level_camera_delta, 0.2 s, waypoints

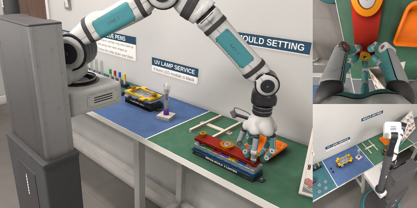R 333 547 917, 0 100 0, 99 0 -14, 34, tips 0 -25 147, 23 -8 146, 15 20 147, -14 20 147, -24 -7 147. Base. Camera 633, 0 37 93, 100 -1 0

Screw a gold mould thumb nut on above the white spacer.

R500499500500447500501t500500500i500500500m500500500r499500500l500500500 B500500500
